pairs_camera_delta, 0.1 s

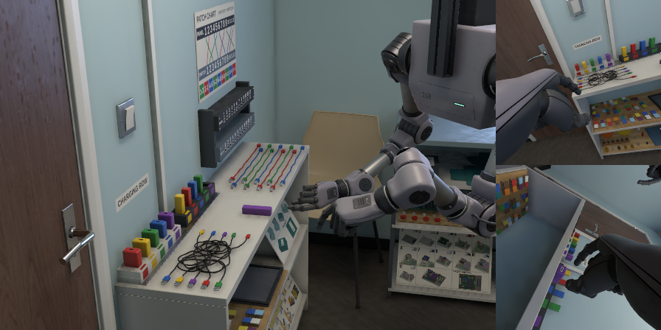R 145 116 1887, -94 7 32, -30 21 -93, 9, tips 21 32 125, 23 79 125, 5 34 76, -11 32 67, -26 33 61. L 215 158 1414, -22 75 62, 97 23 8, 15, tips 21 -35 124, 25 -95 126, 5 -35 76, -11 -33 67, -26 -32 61. Base. Camera 785, -3 -94 -34

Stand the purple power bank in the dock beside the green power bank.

R: position x=+0 y=+1 z=-1 rotation rx=-0.1 ry=-0.1 rz=-0.1 grip=-1 thumb thumb_x=+0 thumb_y=+0 thumb_z=+0 index index_x=+0 index_y=-1 index_z=+0 middle middle_x=+0 middle_y=+0 middle_z=+0 ring ring_x=+0 ring_y=-1 ring_z=+1 little little_x=+0 little_y=+0 little_z=+0 | L: position x=+0 y=+0 z=-1 rotation rx=-0.1 ry=+0.1 rz=-0.1 grip=-1 thumb thumb_x=+0 thumb_y=+0 thumb_z=+0 index index_x=+0 index_y=+0 index_z=+0 middle middle_x=+0 middle_y=+0 middle_z=+0 ring ring_x=+0 ring_y=+0 ring_z=+0 little little_x=+0 little_y=+0 little_z=+1 | base forward=-13 left=-18 turn_left=+3.4
